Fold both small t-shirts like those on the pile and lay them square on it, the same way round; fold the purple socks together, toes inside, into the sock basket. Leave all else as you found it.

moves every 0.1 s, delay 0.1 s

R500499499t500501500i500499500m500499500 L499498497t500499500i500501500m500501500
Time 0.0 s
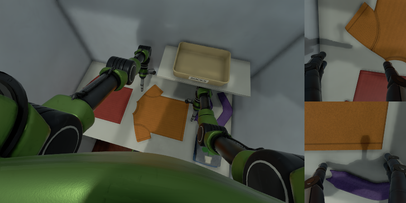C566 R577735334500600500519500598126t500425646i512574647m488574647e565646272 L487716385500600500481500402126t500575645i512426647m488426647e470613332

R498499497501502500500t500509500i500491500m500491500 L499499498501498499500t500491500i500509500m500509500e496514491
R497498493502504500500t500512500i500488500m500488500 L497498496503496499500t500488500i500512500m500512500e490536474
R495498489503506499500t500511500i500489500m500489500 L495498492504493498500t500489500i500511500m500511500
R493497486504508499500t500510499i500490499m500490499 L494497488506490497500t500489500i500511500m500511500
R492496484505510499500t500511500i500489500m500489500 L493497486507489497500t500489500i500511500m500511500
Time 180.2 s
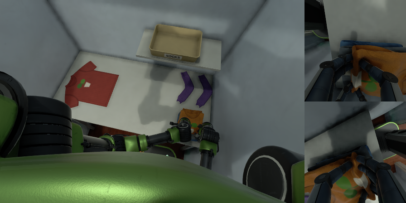C566 R578726292494600501447497415008t500486644i512510647m488511648e544644200 L553726297512599496526501597010t500517644i512490648m488490647e460653262

Ri500494500m500492499 L499504503i500508499m500507499
Ri500493499m500497498 Li500508499m500507499
Ri500492498m500497498 Li500503499m500508499
Rt500503500i500493497m500492497 Lt500497500i500508496m500507497
Rt500514495i500486493m500483493 Lt500486495i500516492m500515492
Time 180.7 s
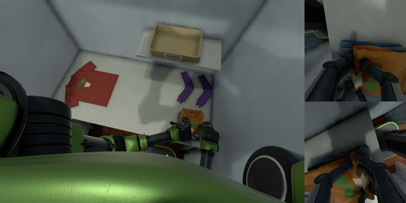C566 R578726292494600501447497415005t500485644i512506648m488509647e544644200 L553726297512599496526501597007t500518644i512493648m488494648e460653262

Rt500523488i500478487m500476488 Lt500476489i500524487m500522487
Rt500524486i500477486m500475486 Lt500475487i500525486m500523486
Rt500523487m500476487 Lt500476488
Lm500522487
R500503501t500521489i500478488 Lt500478489
R500501501 L499502501
R500498500 L499499500
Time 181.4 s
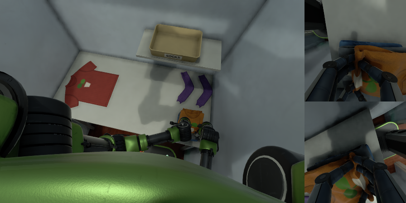C566 R578726292493600500447497415000t500489642i512504646m488506646e544644200 L553726297512599496526501597002t500515643i512495647m488496646e460653262

R499496499 L498497499
R499494497 L498495498
R499493495 L497494495i500523487
R498493492 L497493492
R498495491499500500500 L497495491
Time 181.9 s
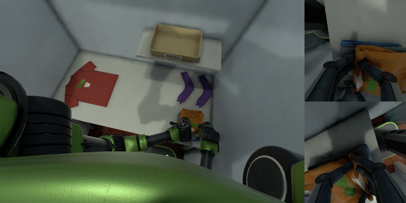C566 R578725290493600500447496415000t500489642i512503646m488505646e543644198 L552725296512599496526501597002t500515643i512496646m488496647e459653261

R497497490 L496497490499500500500
R498498491 L497498491
R498499492499500500500 L498499492498500500500
hold
hold
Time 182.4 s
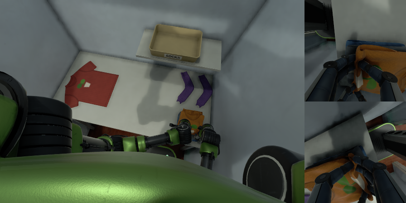C566 R577723287493600499447495415000t500489642i512502646m488505646e542642195 L552723293512599495526502597002t500515643i512496646m488496647e458653260

hold
hold
R499500498 L499500498
R499501496 L498501497
R499501495 L498501495
R499501495 L498501495
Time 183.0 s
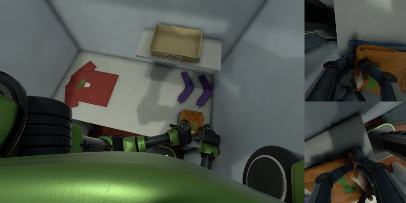C566 R577724286493600498447495415000t500489642i512502646m488505646e541642195 L551724292512599494526503597002t500515643i512496646m488496647e457653260

L498501496
hold
hold
hold
R499500498498500501500i500481489m500479488 L499500499499500501500i500522488
R499500497t500513494i500490494m500488493 L499500497498500501500t500485493i500512492m500512492
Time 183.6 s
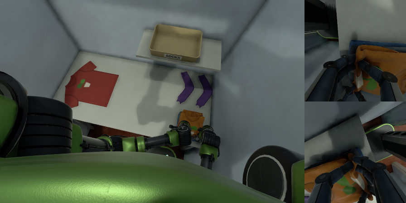C566 R576724285493600498447494415000t500489642i512502646m488505646e541642194 L551724290511599494526503597002t500515643i512496646m488496647e457653260

R499500496497500501500t500498500i500508499m500506498 L499500497t500499500i500494498m500493498
R499500496t500486503i500521501m500519500 L498500496498500500500t500510503i500481500m500481500
R499500497t500483504i500522501m500520501 Lt500513503i500479500m500480500
R498500496499500500500t500483503i500519501m500519501 L498499496498500500500t500513503i500481501m500482501
R498500496499500500500t500493501i500508500m500508500 L499499496t500506501i500492500m500492500
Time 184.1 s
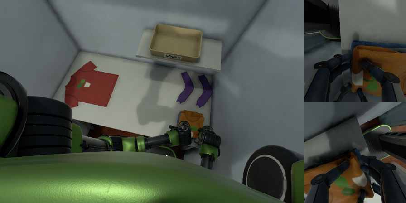C566 R576724283492600495447492415032t500474645i512523647m488524647e541642195 L551724289511599491526506596032t500525645i512476646m488477646e457653260

R498500496498500500500t500499500i500502500m500502500 L499500496i500498500m500498500
R499500497 L499500496499500500500
R499500497t500502500 L499500497i500501500
Rm500499500 L499500497499500500500
R499499497 L499499498t500499500
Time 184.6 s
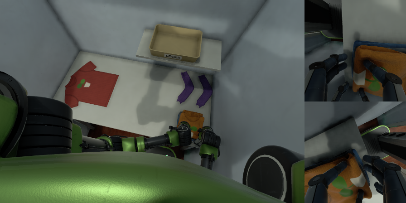C566 R576724282492599494447490416035t500474645i512526646m488526646e541641194 L550724288511599490525507596036t500527646i512474646m488474646e457654260

R499494499t500501500 L499494499
R499488500 L499488500
R500479502 L500480502
R501472505 L501473505
R501467508 L502467509
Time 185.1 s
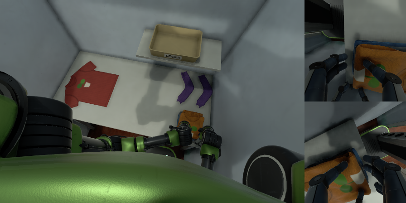C566 R576719283492599494447490416034t500474645i512525646m488525646e541641193 L551719288511599489526508596035t500526646i512474646m488474646e456654260

R502466511501500500500t500499500 L502465511501500500500
R501474509 L501474509
hold
L500495502501500500500
hold
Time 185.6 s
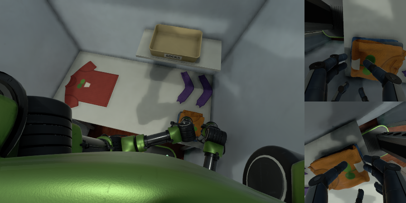C566 R577710285492600495447491415035t500474645i512525646m488525646e541641194 L551710291511599490525507596035t500526646i512474646m488474646e457653260

hold
hold
B501502500
B502508500
B505516499
B508525498
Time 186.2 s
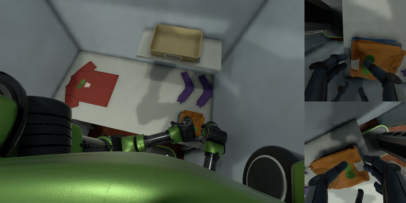C566 R576710286491599495447491415035t500474645i512525646m488525646e539641195 L551710292510599491525506597035t500526646i512474646m488474646e454654261

B510533498
B512541498
B514548498
B517554498
B518559497
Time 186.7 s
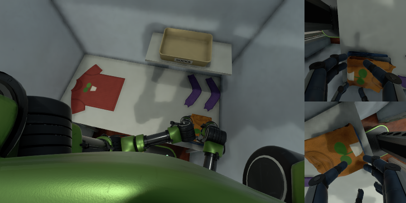C566 R576710286492600495447491415035t500474645i512525646m488525646e538641195 L551710292511599491525506596035t500526646i512474646m488474646e453654262

B519563497
B520566496
B521568496
B521569496
B521569497
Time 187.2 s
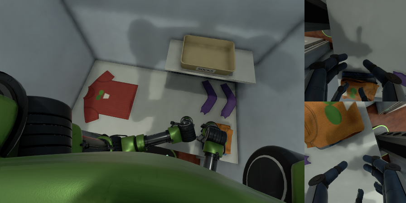C566 R576710286492600495447491415035t500474645i512525646m488525646e538641195 L551710291511599491525506596035t500526646i512474646m488474646e453654262

B521568497
B520566497
B519562497
B518557497
B516552497
